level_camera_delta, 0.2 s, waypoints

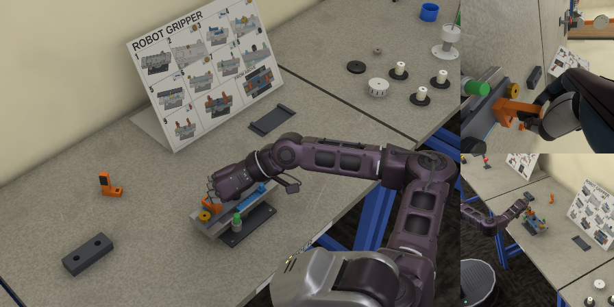R -30 925 829, -49 73 48, -70 0 -71, 4, tips 12 28 104, 14 50 105, 6 38 54, -9 36 48, -18 35 44. Base. Camera 1046, 0 70 72, 100 0 0

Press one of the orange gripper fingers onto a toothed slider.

R498509503500500500496t507535480i507466478m500500499r500500499l500500499 B500500500
